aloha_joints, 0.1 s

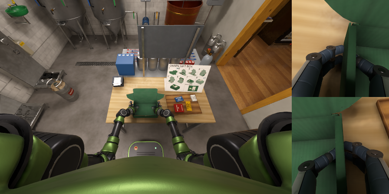R joints -8 -11 85 56 -44 49, 511 -112 30, 67 0 -74, 1 -100 0, 3, tips 0 -8 143, 12 12 147, -12 12 146. L joints -6 -11 85 56 -44 48, 519 126 30, 68 2 -74, 2 -100 -1, 3, tips 0 21 143, 12 0 145, -12 0 146. Torso joints 758. Base. Camera 98 0 947, 50 0 -87, -1 -100 0
[-0.098, -0.184, 1.477, 0.983, -0.763, 0.845, 0.03, 0.000, 0.021, 0.143, 0.012, 0.000, 0.145, -0.012, 0.000, 0.146, -0.131, -0.195, 1.491, 0.976, -0.766, 0.858, 0.03, 0.000, -0.008, 0.143, 0.012, 0.012, 0.147, -0.012, 0.012, 0.146, 0.758, 0.000, 0.000, 0.000]

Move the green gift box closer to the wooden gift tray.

[-0.098, -0.177, 1.447, 1.007, -0.753, 0.816, 0.00, 0.000, 0.003, 0.136, 0.012, 0.017, 0.136, -0.012, 0.019, 0.135, -0.132, -0.190, 1.465, 0.999, -0.756, 0.830, 0.00, 0.000, 0.010, 0.133, 0.012, -0.008, 0.137, -0.012, -0.005, 0.139, 0.758, 0.000, 0.000, 0.000]
